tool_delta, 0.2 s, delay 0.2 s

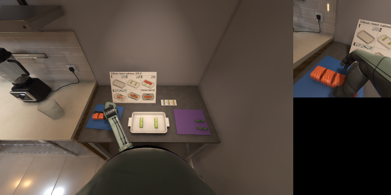R -337 779 485, -43 90 0, 1 0 100, 79, tips 20 7 149, 31 105 150, 8 105 149, -14 48 80. Base. Head 0 50. Camera 1724, 0 77 64, 100 0 0

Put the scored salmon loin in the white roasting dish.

R502500548500500500493t500504500i500498500m500498500r501500500 B500500500 E501500
